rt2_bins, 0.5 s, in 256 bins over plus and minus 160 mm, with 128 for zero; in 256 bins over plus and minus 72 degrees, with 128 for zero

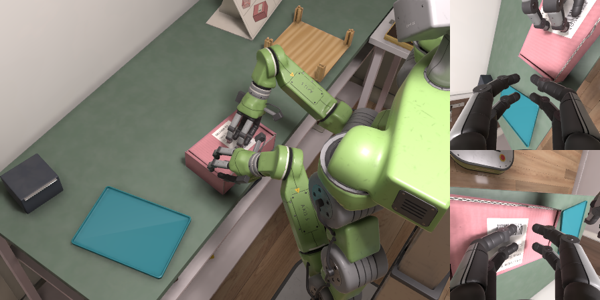R 469 -43 101, 3 52 -85, -7 85 52, 24, tips 19 -20 147, 18 20 147, -18 20 146, -18 -20 147. L 440 94 153, 74 -2 -67, -64 -32 -70, 16, tips 18 16 147, 18 -16 146, -18 -16 147, -18 16 147. Base. Camera -34 810 1365, 33 -51 -80, -82 -57 3

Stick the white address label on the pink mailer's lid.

0 131 112 153 127 130 127 205 128 128 128 128 128 128 128 128 128 128 128 128 128 128 128 128 128 128 222 128 128 128 128 128 128 128 128 128 128 128 128 128 128 128
